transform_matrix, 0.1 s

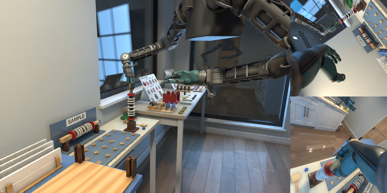R 349 -441 320, 1 0 -100, -19 98 0, 35, tips 15 22 125, 24 71 125, 6 72 125, -10 40 66. L 188 41 430, 97 23 -2, -23 97 -1, 45, tips 15 -17 124, 24 -77 126, 7 -77 125, -10 -40 66. Base. Camera 414 939 557, -12 -97 -22, -99 12 0
right matrix: -0.981 -0.194 0.010 0.349 -0.194 0.981 -0.001 -0.441 -0.010 -0.003 -1.000 0.320; gripper: 0.035; thumb: 0.015 0.022 0.125; index: 0.024 0.071 0.125; middle: 0.006 0.072 0.125; ring: -0.010 0.040 0.066
left matrix: -0.019 -0.227 0.974 0.188 -0.013 0.974 0.226 0.041 -1.000 -0.008 -0.021 0.430; gripper: 0.045; thumb: 0.015 -0.017 0.124; index: 0.024 -0.077 0.126; middle: 0.007 -0.077 0.125; ring: -0.010 -0.040 0.066
base: 0.000 0.000 0.000

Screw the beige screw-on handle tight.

right matrix: -0.786 -0.618 0.002 0.350 -0.618 0.786 -0.006 -0.441 0.002 -0.006 -1.000 0.320; thumb: 0.015 0.021 0.125; index: 0.024 0.072 0.125
left matrix: -0.018 -0.226 0.974 0.188 -0.013 0.974 0.226 0.042 -1.000 -0.008 -0.021 0.430
